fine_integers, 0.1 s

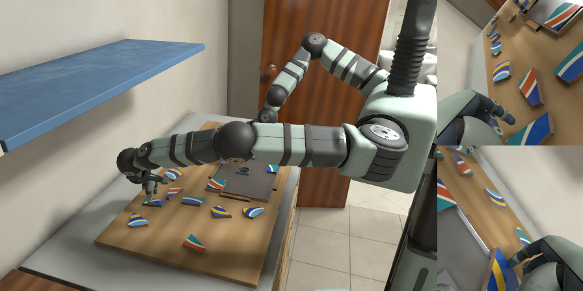R 529 -18 51, 10 6 -99, 94 32 12, 36, tips 12 6 105, 13 70 105, 6 38 53, -8 36 47. L 637 299 45, 0 0 -100, -40 92 0, 26, tips 13 -12 105, 13 -65 105, 5 -37 62, -8 -34 56. Base. Camera 67 920 639, 43 -78 -46, -88 -48 0
52882,-1789,5075,17898,25131,1678,3563,1242,580,10457,1267,6995,10536,568,3811,5308,-821,3562,4682,63654,29864,4479,-6378,30741,-43,2606,1304,-1238,10457,1289,-6548,10506,531,-3660,6200,-849,-3363,5588,0,0,0

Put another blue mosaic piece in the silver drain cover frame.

52898,-1925,5100,17899,25133,1671,2013,1285,2093,10357,1388,5508,10441,570,3816,5304,-819,3565,4674,63705,29769,4544,-6398,30737,-43,2526,1278,-1193,10463,1293,-6555,10504,509,-3662,6252,-851,-3304,5545,4,-23,-1
